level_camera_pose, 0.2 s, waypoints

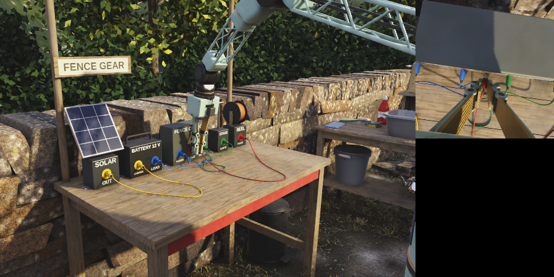R -43 445 1565, -12 99 11, 69 0 72, 14. Base. Camera 514, 0 25 97, 100 -1 0
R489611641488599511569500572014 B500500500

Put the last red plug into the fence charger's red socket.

R485611645487598512569500573000
